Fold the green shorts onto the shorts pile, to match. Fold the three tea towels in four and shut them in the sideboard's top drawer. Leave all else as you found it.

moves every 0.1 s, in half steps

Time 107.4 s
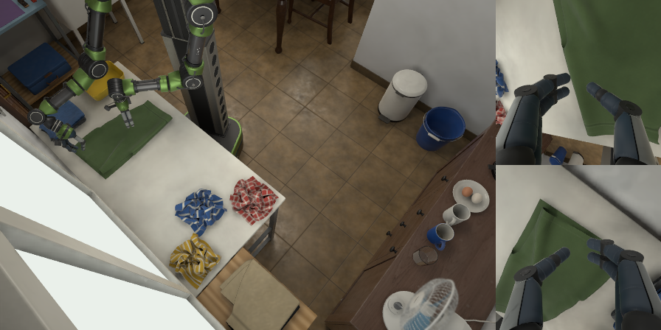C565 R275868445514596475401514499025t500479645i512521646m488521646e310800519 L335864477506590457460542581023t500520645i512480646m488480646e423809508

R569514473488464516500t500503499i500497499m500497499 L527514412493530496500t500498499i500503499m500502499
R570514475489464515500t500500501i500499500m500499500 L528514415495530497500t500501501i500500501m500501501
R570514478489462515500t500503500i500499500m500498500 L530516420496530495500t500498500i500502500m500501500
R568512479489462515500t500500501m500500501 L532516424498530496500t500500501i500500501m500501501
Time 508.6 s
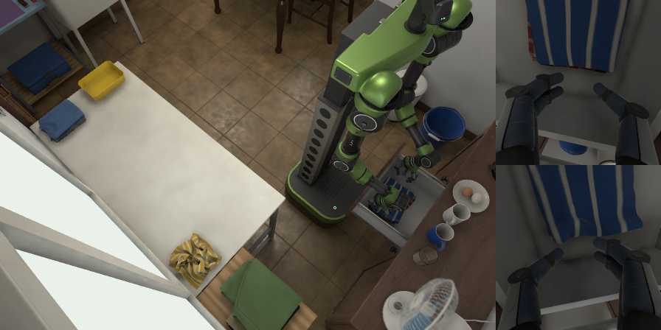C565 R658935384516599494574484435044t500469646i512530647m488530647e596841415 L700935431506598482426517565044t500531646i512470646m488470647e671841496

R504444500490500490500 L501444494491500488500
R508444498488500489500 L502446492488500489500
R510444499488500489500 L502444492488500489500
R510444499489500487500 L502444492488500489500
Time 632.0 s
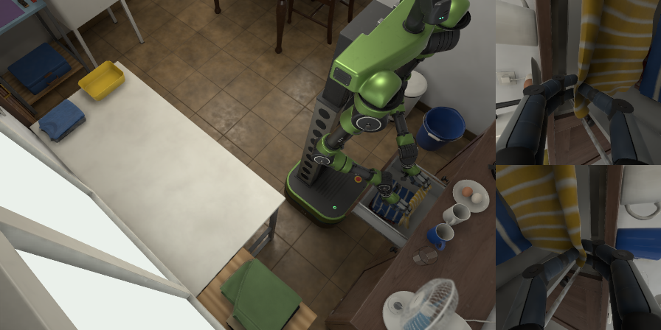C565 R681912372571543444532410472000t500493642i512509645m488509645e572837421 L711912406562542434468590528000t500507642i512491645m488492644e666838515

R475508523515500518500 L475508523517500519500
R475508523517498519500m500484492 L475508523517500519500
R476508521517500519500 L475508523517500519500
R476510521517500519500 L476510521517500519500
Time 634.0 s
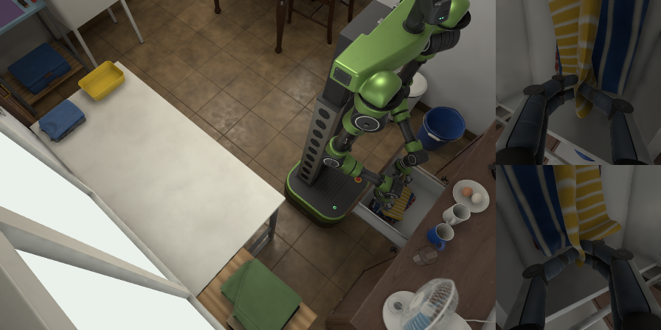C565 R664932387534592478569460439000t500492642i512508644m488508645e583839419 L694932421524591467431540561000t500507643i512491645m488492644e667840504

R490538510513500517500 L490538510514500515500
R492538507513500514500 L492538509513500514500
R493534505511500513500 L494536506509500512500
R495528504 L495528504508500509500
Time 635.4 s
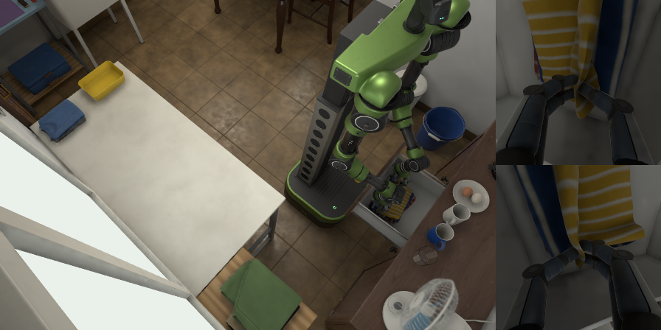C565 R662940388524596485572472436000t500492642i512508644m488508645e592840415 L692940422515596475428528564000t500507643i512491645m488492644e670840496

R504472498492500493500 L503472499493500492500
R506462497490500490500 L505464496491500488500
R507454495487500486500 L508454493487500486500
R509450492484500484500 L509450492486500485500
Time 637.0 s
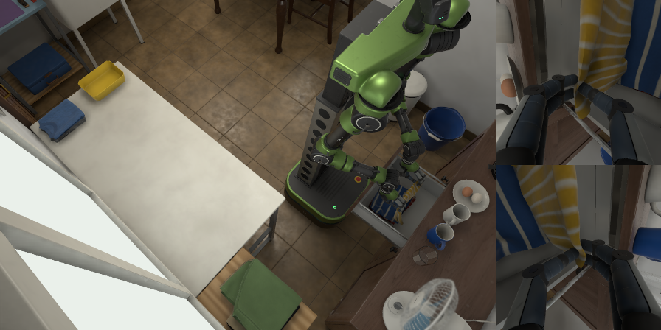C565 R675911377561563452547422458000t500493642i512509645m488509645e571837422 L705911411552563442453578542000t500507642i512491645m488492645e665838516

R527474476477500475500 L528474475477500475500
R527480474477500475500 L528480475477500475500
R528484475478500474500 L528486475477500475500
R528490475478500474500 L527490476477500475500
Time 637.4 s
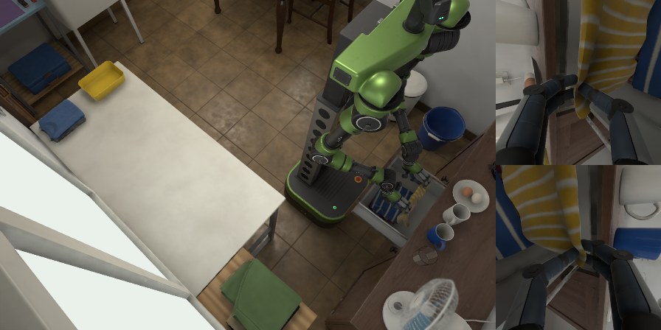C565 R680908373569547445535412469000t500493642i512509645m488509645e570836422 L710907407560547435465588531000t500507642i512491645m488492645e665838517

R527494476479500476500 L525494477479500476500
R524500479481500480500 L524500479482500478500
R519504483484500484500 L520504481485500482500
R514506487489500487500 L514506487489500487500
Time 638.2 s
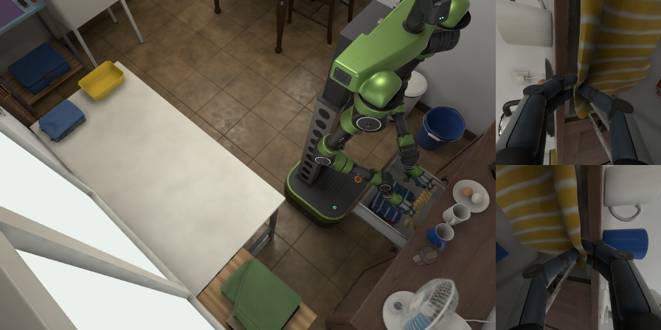C565 R685908368575529440522404481000t500493642i512509645m488509645e573837421 L715908402566530431478595520000t500507642i512491645m488492645e666839514

hold
hold
hold
hold
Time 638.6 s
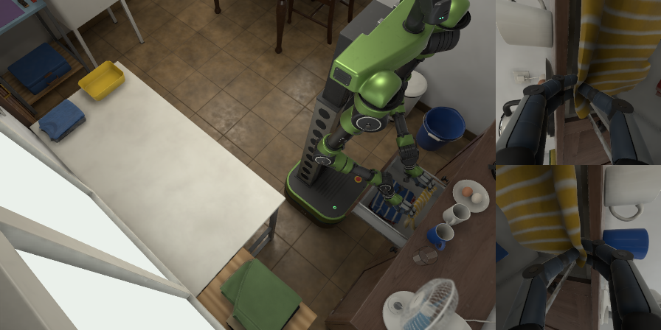C565 R685908368575530440522404480000t500493642i512509645m488509645e573837421 L715908402566530431478595520000t500507642i512491645m488492645e666839514

hold
hold
hold
hold
hold
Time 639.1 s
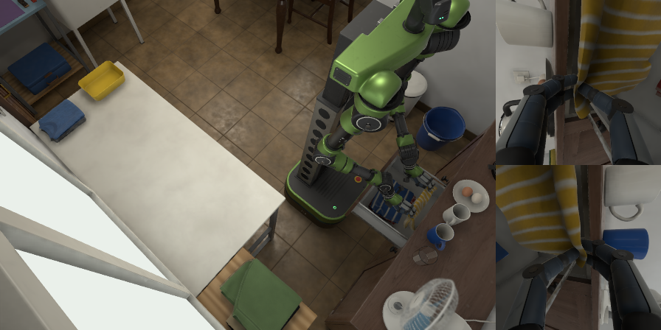C565 R685908368575530440522404480000t500493642i512509645m488509645e573837421 L715908402566530431478595520000t500507642i512491645m488492645e666839514

R496504502 L499504502
R496510502 L498510503
R493518505502500501500 L495520504502502501500
R492524507502500504500 L494526506502502504500
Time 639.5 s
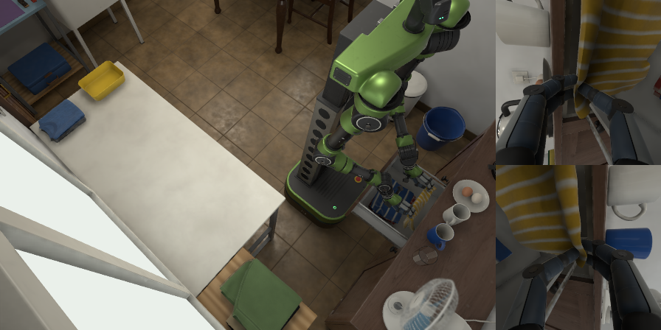C565 R684910369574530440523405480000t500493642i512509645m488509645e573837421 L715910402565530430477595520000t500507642i512491645m488492645e666839514

R491530508506500506500 L491530508506502506500
R487532511508498509500 L490532510508500509500
R485532514511498513500 L485532514511500513500
R482528515514500515500 L482530515514500515500
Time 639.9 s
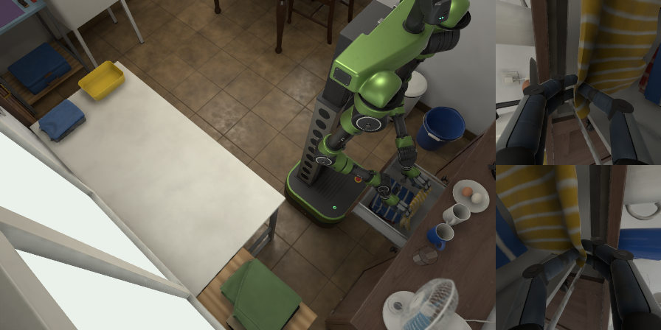C565 R682915370573537442528407476000t500493642i512509645m488509645e574838421 L713915404563537432472593525000t500507642i512491645m488492645e666839513

R480524519516500516500 L480524519515500518500
R477518519517500519500 L477518519517500519500
R476514521517500519500 L476514521517500519500
R476512521517500519500 L476512521517500519500
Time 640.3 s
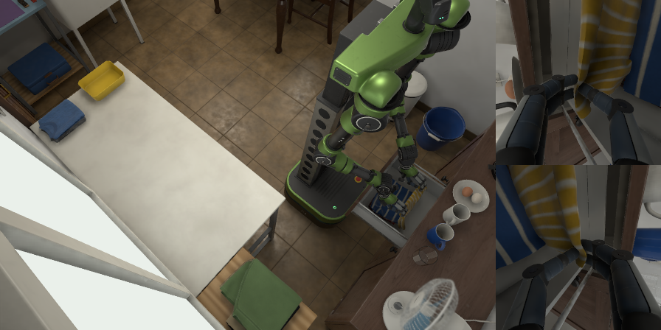C565 R679919374568550446537413467000t500493642i512509645m488509645e574838421 L709919407559550436463587533000t500507642i512491645m488492645e666839513

R477514519517500519500 L477512519517500519500
R480514519517500519500 L480514519517500519500
R481512517517500519500 L481514517517500519500
R481512517517500519500 L481514517517500519500
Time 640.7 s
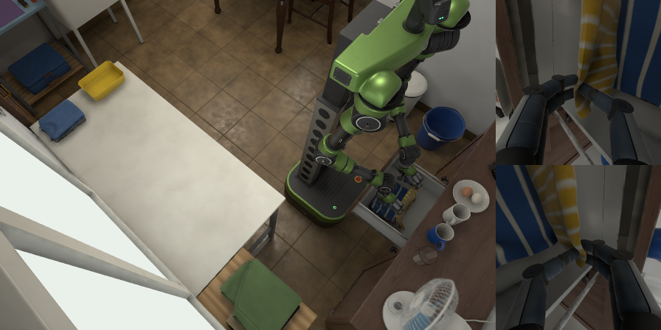C565 R675922377562562452547422459000t500493642i512509645m488509645e574838421 L705922410552562442453578541000t500507643i512491645m488492645e666839513

R481514517519500520500 L481514517517500519500
R481516517519500520500 L481514517517500519500
R483516518517500519500 L481516517517500519500
R481518517517500519500 L481518517519500520500
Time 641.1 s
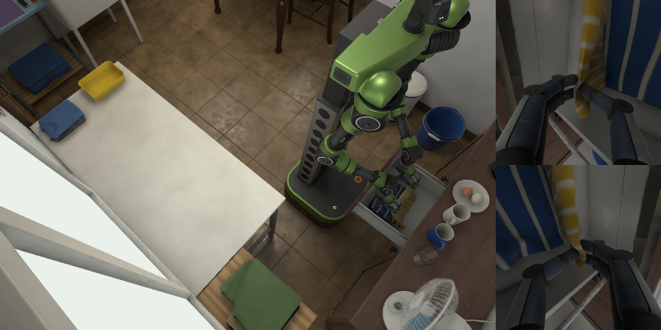C565 R672925380554573459555432451000t500493642i512509645m488509645e576838421 L702925413545573448445568548000t500507643i512491645m488492644e666839511

R481518517517500519500 L483518518519500520500
R481520517517500519500 L481520517517500519500
R481522517517500519500 L481522517517500519500
R482522515517500519500 L481524517517500519500
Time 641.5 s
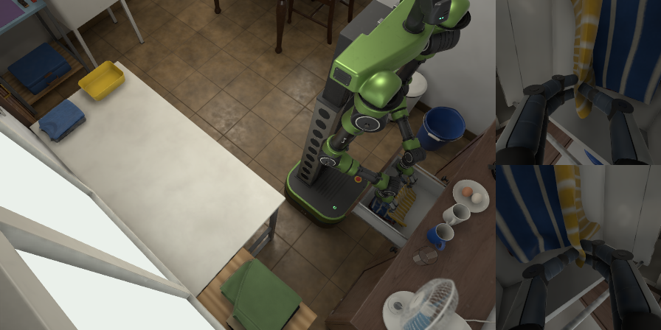C565 R669928383546582466562443445000t500493642i512509645m488509645e579839420 L699929416536582456438557555000t500507643i512491645m488492644e666840508

R482524515519500520500 L484524516517500519500
R482528515519500520500 L483526518517500519500
R484528516517500519500 L483528518519500520500
R481530517517500519500 L482530515517500519500
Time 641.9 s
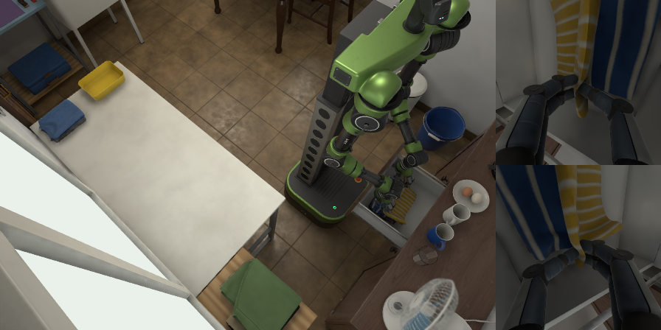C565 R666933385536590475567456440000t500493642i512508645m488508645e584840419 L696933419527590465433544560000t500507643i512491645m488492644e667840503

R482530515515500518500 L482530515517500519500
R482532515515500518500 L482532515513500517500
R485530514513500514500 L484530516513500514500
R485526514511500513500 L485528514511500513500
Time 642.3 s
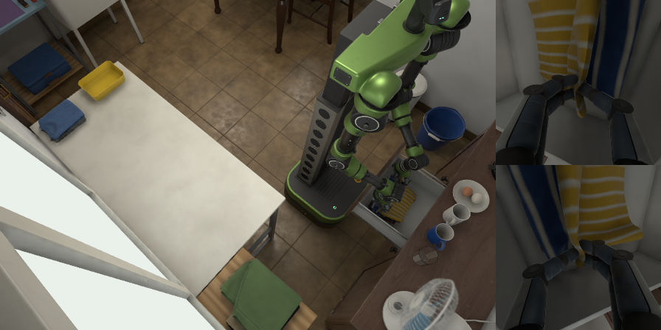C565 R663939388527595483571468437000t500492642i512508644m488508645e589840417 L693939422518594472429532563000t500507643i512491645m488492644e669840498

R489522512510500510500 L489522512510500510500
R491516508 L492516509507500508500
R493510505504500505500 L495510504504500505500
R496504502
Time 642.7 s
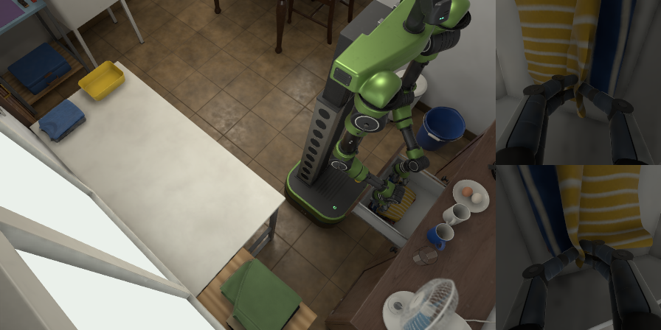C565 R661942389523596486572473436000t500492642i512508644m488508645e592840416 L692942423514596476428526564000t500507643i512491645m488492644e670840495

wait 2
L499498502
hold
R499500502502500501500t500516492i500487494m500486494 L499498502502500501500t500483491i500513494m500514494
R499498502504500505500t500506498i500495498m500494498 L498498503504500505500t500493497i500506498m500505498
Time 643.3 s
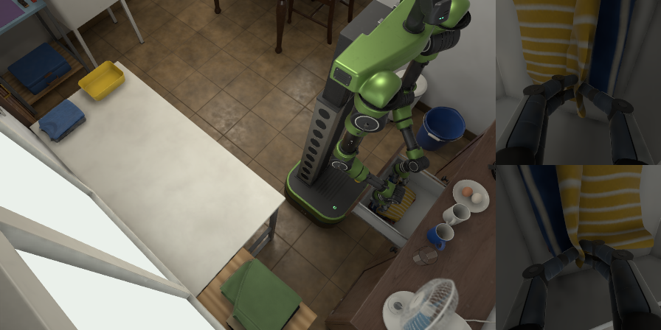C565 R661942389523597487572474436000t500492642i512508644m488508645e593840415 L691942423513596477428526564000t500508643i512491645m488492645e670840495

R499498502507500508500t500492502i500507501m500507501 L498498503506502506500t500508502i500494501m500493501
R500498500508500509500t500488503i500511502m500510502 L499498502508502507500t500512503i500490502m500489502
R500500500508500509500t500484503i500514502m500514501 L500498500508500507500t500515503i500487502m500487502
R500500500507500508500 L500498500508500509500t500512501i500489501m500489501
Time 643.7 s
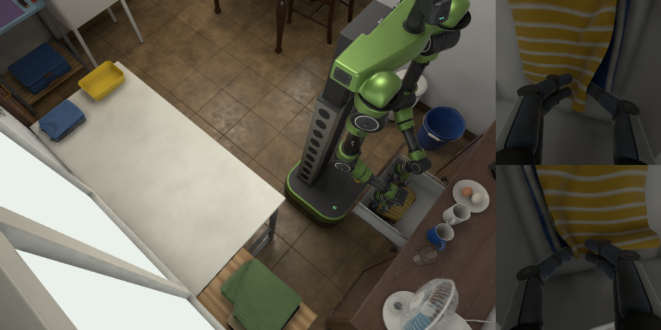C565 R661942389518598491573481435022t500480645i512519646m488519646e596840414 L691942423509598481427520565022t500520646i512481647m488481646e671840492

R500498500507500508500t500492501i500507501m500508501 L500500500508500509500
R500498500506500506500t500495500i500505500m500506500 Lt500505500i500494500m500494500
R503498499506500506500t500494500i500507500m500507500 L501498498504500505500t500506500i500493500m500493500
Rm500505500 L501498498504500505500
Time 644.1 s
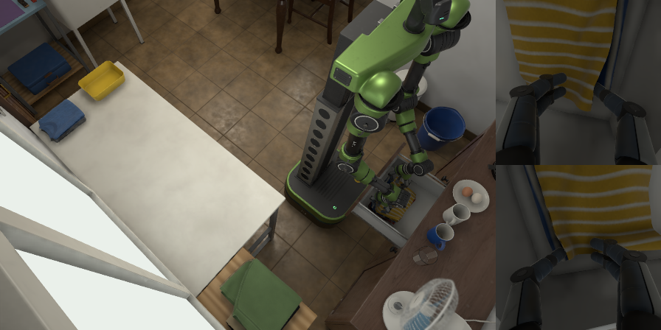C565 R661942389514599495574486434038t500472646i512527647m488527646e599840412 L691942423505599484426515566037t500528645i512473647m488473647e673840489

R500500500502500504500t500496500i500505500m500504500 Lt500505500i500495500m500496500
hold
Ri500501500 Li500499500
R500498500 Lm500499500
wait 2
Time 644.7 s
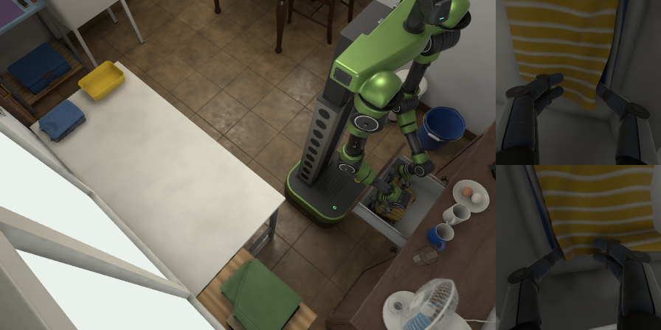C565 R661942389513599495574488434043t500469646i512530647m488530647e601840412 L691942423504599485426513566044t500531645i512470647m488470647e673840488

L506500506502500501500
R498500499502500501500 L511500513
R494500494 L519500520502498504500
R490498490503500502500 L524500527
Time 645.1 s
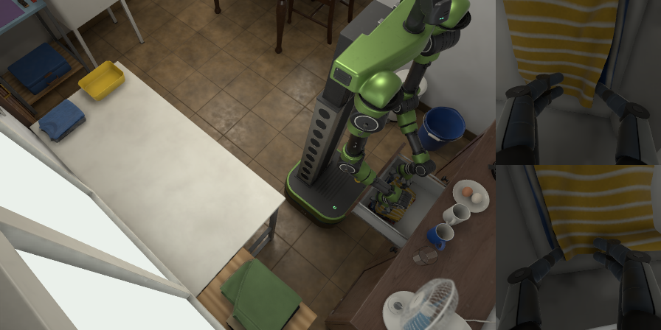C565 R661942389512599496574488434043t500469646i512530647m488530647e601840411 L693942424503599486426512566044t500531645i512470647m488470647e673840488

R479496481 L528498535
R474492473 L530494540
R475482476498500499500 L525482533
R482468483495500497500 L516468521498500496500
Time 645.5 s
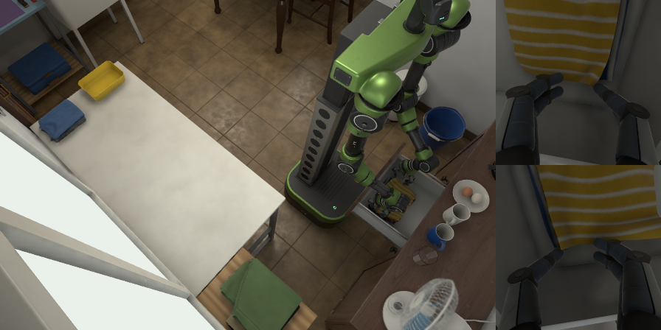C565 R658941385512599497574489434043t500469646i512530647m488530647e599840412 L698941430502599486425510566044t500531645i512470647m488470647e673840491

R492456491494500494500 L508456509495500493500
R498448496493500492500 L503448502493500492500
R504444498490500490500 L503444499491500488500
R505446499488500489500 L503444495489500487500
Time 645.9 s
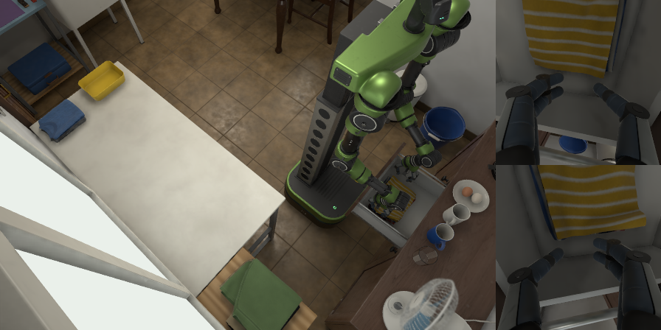C565 R657933383516598493574484434043t500469646i512530647m488530647e593840415 L699933431506598483426516565044t500531645i512470647m488470647e669840497

R510446499486500488500 L503446490487500486500
R511448497487500486500 L504448489487500486500
R514448496487500486500 L504448489487500486500
R512448495487500486500 L504448489487500486500
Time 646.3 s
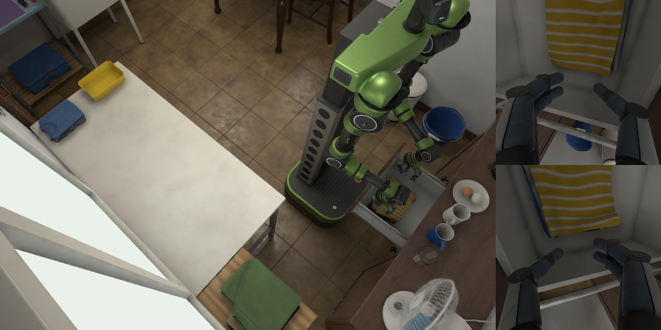C565 R659924383523596486572473436043t500469646i512530647m488530647e587840419 L700924429514596476428527564044t500531645i512470647m488470647e666840503

R511446497487500483500 L503448490486500485500
R508448498485500482500 L506448490484500484500
R508448498483500481500 L505448491483500481500
R509448496483500481500 L505448491483500481500
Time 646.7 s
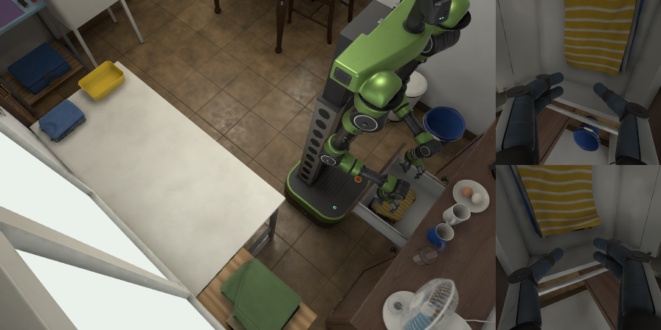C565 R661915382532592478569461439043t500469646i512530647m488530647e581839422 L702915427523592468431538561044t500531645i512470647m488470647e663839509

R509450496485500482500 L504450493485500482500
R509456496486500485500 L504454493486500485500
R505464499489500487500 L504464493488500489500
R505472499492500491500 L503472495492500491500
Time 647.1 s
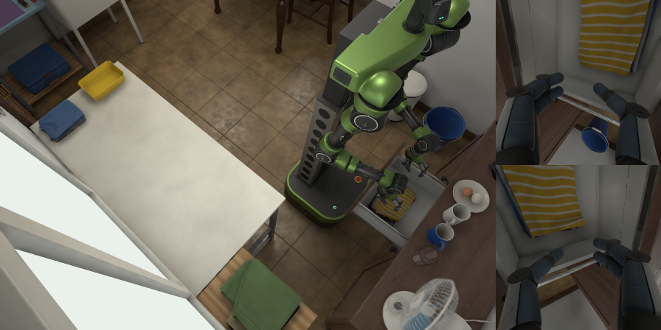C565 R663907381541587471565450442044t500469646i512530647m488530647e575838424 L702907425531586461435550557044t500531645i512470647m488470647e661838515

R503484499494500494500 L501484498494500494500
hold
hold
R500498500
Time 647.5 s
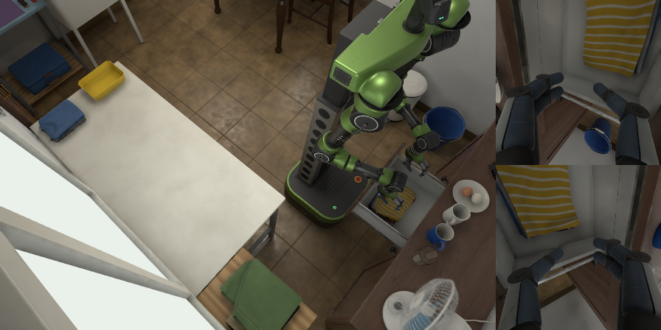C565 R664905381543585469564447444044t500469646i512530647m488530647e574837424 L703905425533585458436553556044t500531645i512470647m488470647e661838516

hold
hold
R495490501 L496488502501502498500t500498500i500502500m500502500
R489478503501498498500 L494476506501506498500t500493499i500505499m500505499
R484464504 L490460510501510498500t500498500i500501500m500501500
